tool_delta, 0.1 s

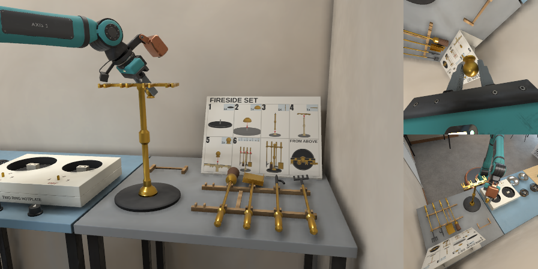R -170 115 1128, 51 78 36, -58 0 82, 30. Base. Camera 425, 0 23 97, 100 2 0

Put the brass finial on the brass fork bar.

R492459444503500502470 B500500500
